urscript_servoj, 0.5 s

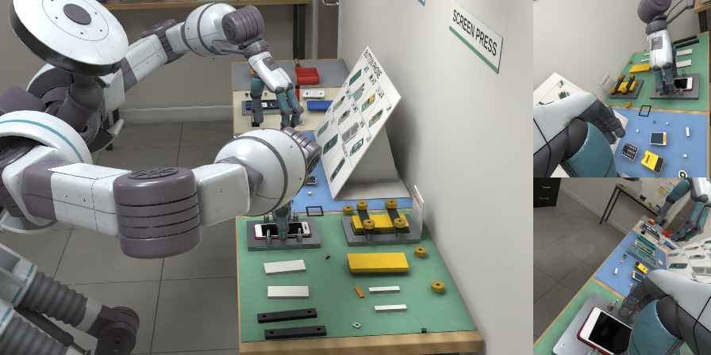R joints -31 131 66 120 122 -46 -38, 590 -53 37, 0 0 -100, -7 100 0, 61, tips 21 17 153, 30 99 155, 6 99 154. L joints 126 76 -67 131 96 -71 16, 571 241 162, 0 0 -100, -75 66 0, 69, tips 21 -13 153, 30 -103 155, 6 -103 154. Torso joints 278. Camera 593 -1417 838, -2 89 -45, 100 1 -2
servoj([-0.5436, 2.2867, 1.1559, 2.0964, 2.1301, -0.7955, -0.6648]) # right
rq_move(124) # right
set_thumb([0.021, 0.017, 0.153]) # right
set_index([0.030, 0.099, 0.155]) # right
set_middle([0.006, 0.099, 0.154]) # right
servoj([2.2024, 1.3336, -1.1730, 2.2947, 1.6693, -1.2441, 0.2828]) # left
rq_move(107) # left
set_thumb([0.021, -0.013, 0.153]) # left
set_index([0.030, -0.103, 0.155]) # left
set_middle([0.006, -0.103, 0.154]) # left
set_torso([0.278])

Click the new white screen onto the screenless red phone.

servoj([-0.5452, 2.2867, 1.1538, 2.0973, 2.1271, -0.7920, -0.6649]) # right
rq_move(150) # right
set_thumb([0.021, 0.024, 0.153]) # right
set_index([0.030, 0.094, 0.155]) # right
set_middle([0.006, 0.094, 0.154]) # right
rq_move(106) # left
set_index([0.030, -0.104, 0.155]) # left
